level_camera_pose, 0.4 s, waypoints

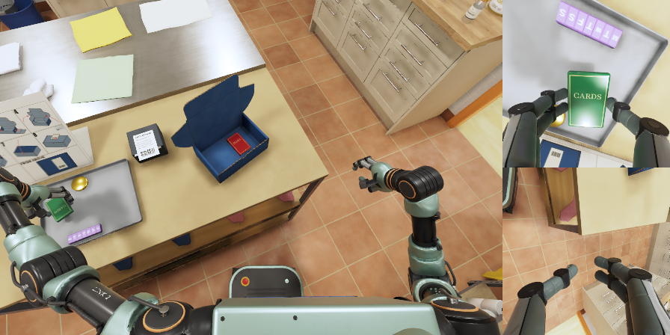R 378 744 315, -14 87 48, -32 -50 80, 24, tips 0 -21 145, 12 20 147, -12 20 146. L -645 827 219, 1 100 1, -73 2 -68, 53, tips 0 37 145, 12 -33 147, -12 -33 147. Base. Camera 1780, 2 91 41, 100 -2 0
R595686329486587548468450580024t500500500i500500500m500500500 L339707305501600501427502432053t500500500i500500500m500500500 B500500500

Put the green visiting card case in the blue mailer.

R595686329486587548467450580024 L346699306503600499427502432038t500488498i500509499m500508499
